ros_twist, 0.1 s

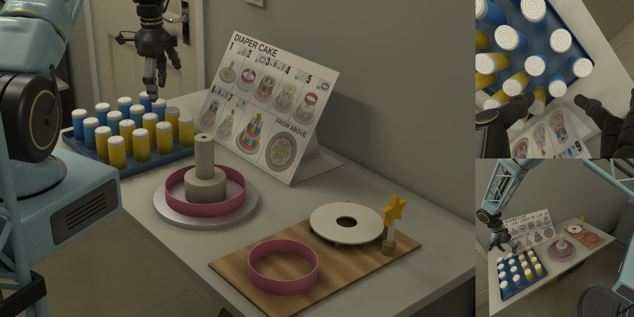R 790 348 141, 4 1 -100, 89 45 4, 70, tips 0 -48 176, 30 125 157, 0 45 178, -30 125 157. Base. Camera -499 -827 839, 72 51 -47, 57 -82 0

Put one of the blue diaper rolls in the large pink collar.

twist: {linear: {x: 0.002, y: 0.007, z: -0.012}, angular: {x: 0.00, y: 0.00, z: 0.00}}
gripper: {position: 0.070}
thumb: {thumb_x: 0.000, thumb_y: 0.000, thumb_z: 0.000}
index: {index_x: 0.000, index_y: 0.000, index_z: 0.000}
middle: {middle_x: 0.000, middle_y: 0.000, middle_z: 0.000}
ring: {ring_x: 0.000, ring_y: 0.000, ring_z: 0.000}
cmd_vel: {linear: {x: 0.000, y: 0.000}, angular: {z: 0.00}}
